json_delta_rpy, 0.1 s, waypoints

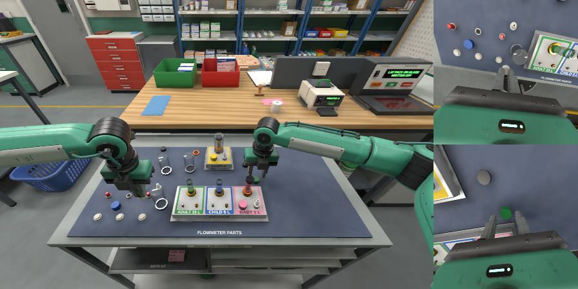R 562 -154 51, -1 0 -100, -1 -100 0, 42. L 425 228 138, 1 1 -100, 0 -100 -1, 10. Base. Head 0 41. Camera 139 1 577, 75 0 -66, 0 -100 0

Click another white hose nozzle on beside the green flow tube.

{"right": {"position": {"x": -0.3, "y": -0.1, "z": 0.1}}, "left": {"position": {"x": 0.1, "y": -80.0, "z": 0.0}, "rotation": {"roll": 0.0, "pitch": 0.1, "yaw": -0.1}, "grip": 0.00}, "base": {"forward": 0.2, "left": -0.7, "turn_left": 0.0}, "head": {"pan": -0.2, "tilt": 0.0}}
